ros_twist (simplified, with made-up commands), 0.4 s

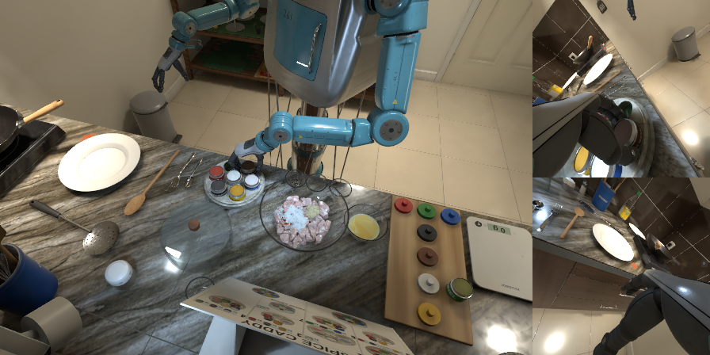R 382 -405 103, 0 0 -100, 100 0 0, 96, tips 15 -12 123, 21 106 124, 4 106 125. L 376 87 42, 0 0 -100, -71 70 0, 50, tips 15 -14 125, 25 -79 126, 6 -79 125. Base. Camera 728 645 796, -38 -50 -78, -79 61 -1

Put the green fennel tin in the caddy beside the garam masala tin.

right_twist: {linear: {x: 0.000, y: 0.000, z: 0.000}, angular: {x: 0.00, y: 0.00, z: 0.00}}
right_gripper: {position: 0.096}
right_thumb: {thumb_x: 0.000, thumb_y: 0.000, thumb_z: 0.000}
right_index: {index_x: 0.000, index_y: 0.000, index_z: 0.000}
right_middle: {middle_x: 0.000, middle_y: 0.000, middle_z: 0.000}
left_twist: {linear: {x: 0.008, y: 0.047, z: 0.109}, angular: {x: 0.00, y: 0.00, z: 0.24}}
left_gripper: {position: 0.061}
left_thumb: {thumb_x: 0.000, thumb_y: 0.011, thumb_z: 0.000}
left_index: {index_x: -0.002, index_y: -0.011, index_z: 0.000}
left_middle: {middle_x: 0.000, middle_y: -0.012, middle_z: 0.000}
cmd_vel: {linear: {x: 0.000, y: 0.000}, angular: {z: 0.000}}
